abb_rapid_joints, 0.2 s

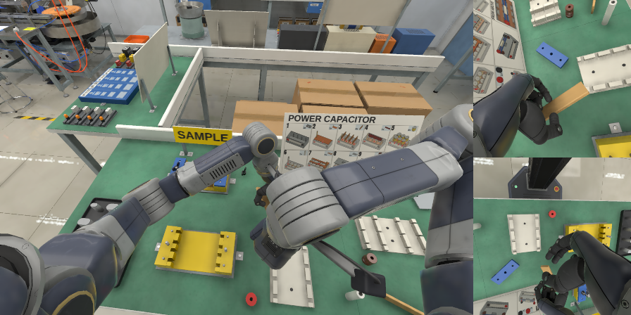R joints 17 93 -81 132 92 -98 -26, 263 -87 215, 56 -38 -73, -53 51 -68, 23, tips 15 28 124, 24 66 125, 7 66 125, -10 40 66, -21 39 59. L joints 3 51 -58 80 59 -96 -7, 390 -53 89, -34 30 -89, -23 89 39, 13, tips 17 -28 106, 17 -65 108, 6 -45 62, -10 -43 56, -22 -42 51. Torso joints 590. Base. Head 6 50. Camera 111 8 646, 64 7 -77, 11 -99 0
T_ROB_R: MoveAbsJ [16.7,92.9,-80.7,131.9,91.5,-98.1,-25.6], vmax, fine, tool0;
T_ROB_R: g_MoveTo 22.9;
T_ROB_R: Set_thumb [15.1,28.5,123.9];
T_ROB_R: Set_index [24.0,66.5,125.4];
T_ROB_R: Set_middle [6.6,66.4,125.0];
T_ROB_R: Set_ring [-9.8,40.1,65.7];
T_ROB_R: Set_little [-21.4,39.3,59.5];
T_ROB_L: MoveAbsJ [3.1,51.3,-58.5,79.8,59.4,-95.7,-6.7], vmax, fine, tool0;
T_ROB_L: g_MoveTo 12.5;
T_ROB_L: Set_thumb [16.7,-27.6,106.5];
T_ROB_L: Set_index [17.3,-65.2,108.3];
T_ROB_L: Set_middle [6.5,-45.1,62.3];
T_ROB_L: Set_ring [-10.1,-43.3,55.7];
T_ROB_L: Set_little [-22.1,-41.9,50.7];
Set_torso [589.8];
Set_base [0.0,0.0,0.0];
Set_head [6.3,50.1];

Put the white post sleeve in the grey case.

T_ROB_R: MoveAbsJ [12.0,92.5,-85.5,129.3,88.1,-97.1,-28.9], vmax, fine, tool0;
T_ROB_R: g_MoveTo 25.4;
T_ROB_R: Set_thumb [14.5,26.4,124.1];
T_ROB_R: Set_index [24.2,67.1,125.5];
T_ROB_R: Set_middle [6.5,66.9,125.2];
T_ROB_R: Set_ring [-9.8,40.2,65.9];
T_ROB_R: Set_little [-21.2,39.3,60.1];
T_ROB_L: MoveAbsJ [-2.9,54.7,-57.0,73.9,61.5,-100.4,2.7], vmax, fine, tool0;
T_ROB_L: g_MoveTo 0.0;
T_ROB_L: Set_thumb [16.1,-31.6,105.2];
T_ROB_L: Set_index [18.6,-57.6,105.0];
T_ROB_L: Set_middle [6.5,-45.1,62.2];
T_ROB_L: Set_ring [-10.2,-43.5,55.6];
T_ROB_L: Set_little [-21.8,-41.9,50.6];
Set_torso [590.9];
